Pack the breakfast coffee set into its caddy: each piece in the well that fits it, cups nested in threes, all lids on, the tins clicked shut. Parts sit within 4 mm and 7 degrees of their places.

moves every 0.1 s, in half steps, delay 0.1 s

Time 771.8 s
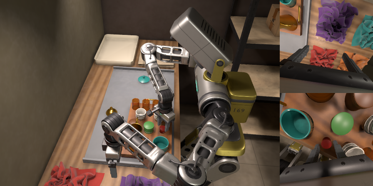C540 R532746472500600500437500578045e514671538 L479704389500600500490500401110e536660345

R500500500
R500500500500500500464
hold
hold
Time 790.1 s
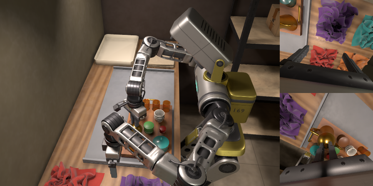C540 R495716449500600500437500578023e514652518 L479704389500600500490500401110e536661345

hold
R500494500
R501478502
R500458508
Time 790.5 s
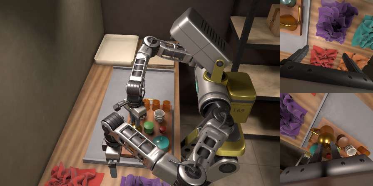C540 R496715449500600500437500578025e514652518 L479704389500600500490500401110e536661345

R500440525
R500438546500500500534
R501456571
R501476590
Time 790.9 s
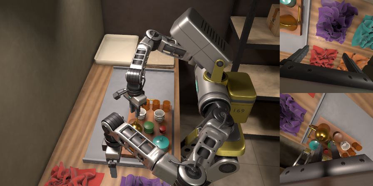C540 R496703457499600500437500578040e515646524 L479704389500600500490500401110e536661345

R502486600
R503486604
R503486604
R501488602
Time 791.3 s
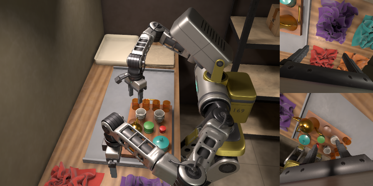C540 R496699479499600499437500578059e521645544 L479704389500600500490500401110e536661345

R501492602e546504580
R502498600e548506573
R503504589
R501512571
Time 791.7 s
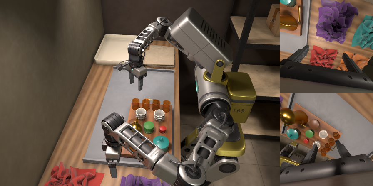C540 R497698501500600499437500578059e531646563 L479704389500600500490500401110e536661345

R499518544
R500518521
R500510506
R501504502
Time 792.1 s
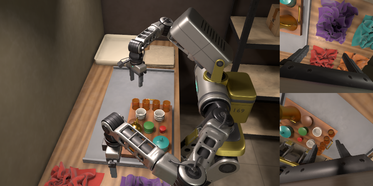C540 R497702510500600500437500578059e536650570 L479704389500600500490500401110e536661345

hold
R500500500
hold
hold
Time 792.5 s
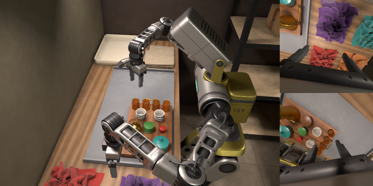C540 R497702510500600500437500578059e536650571 L479704389500600500490500401110e536661345

hold
hold
hold
hold
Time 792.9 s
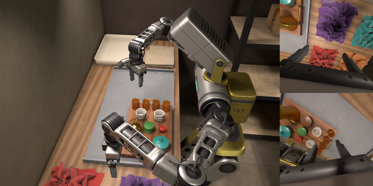C540 R497702510500600500437500578059e536650570 L479704389500600500490500401110e536661345

done
